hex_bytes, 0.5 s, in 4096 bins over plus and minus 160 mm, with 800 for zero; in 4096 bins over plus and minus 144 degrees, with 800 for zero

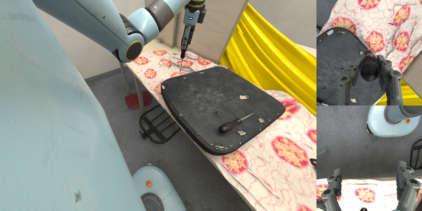R 255 362 -196, 0 100 0, -55 0 83, 104. L 130 216 554, -1 98 21, 36 -19 91, 32. Camera 1216, 0 78 62, 100 0 0

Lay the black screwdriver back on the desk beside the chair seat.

800800800800800800000A0484486A6AA8699ADC76
